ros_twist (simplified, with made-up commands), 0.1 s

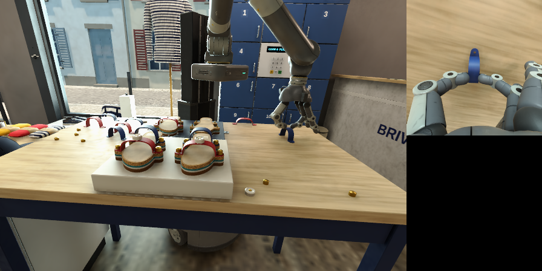R 499 -50 46, 0 0 -100, 61 79 0, 17, tips 0 -22 158, 30 112 167, 0 18 159, -30 106 171. Base. Camera 757 -825 284, -65 67 -36, 71 70 3

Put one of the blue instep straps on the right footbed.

twist: {linear: {x: 0.007, y: 0.006, z: 0.011}, angular: {x: 0.00, y: 0.00, z: 0.00}}
gripper: {position: 0.002}
thumb: {thumb_x: 0.000, thumb_y: 0.000, thumb_z: 0.000}
index: {index_x: 0.000, index_y: -0.021, index_z: 0.016}
middle: {middle_x: 0.000, middle_y: 0.000, middle_z: 0.000}
ring: {ring_x: 0.000, ring_y: 0.000, ring_z: 0.000}
cmd_vel: {linear: {x: 0.000, y: 0.000}, angular: {z: 0.00}}
